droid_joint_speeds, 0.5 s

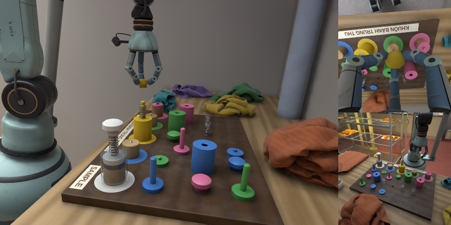R joints -6 -17 113 0 72 -39, 302 30 169, 0 1 -100, 71 70 1, 31, tips 0 -23 145, 21 13 145, -20 12 145. Torso joints 146. Base. Camera 368 -687 297, 3 95 -31, 100 -2 4

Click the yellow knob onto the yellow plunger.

[0.68, 0.09, -0.14, 0.14, 0.06, -1.16, 0.89, 0.000, 0.000, 0.000, 0.000, 0.000, 0.000, 0.000, 0.000, 0.000, 0.000, 0.000, 0.000, 0.000]
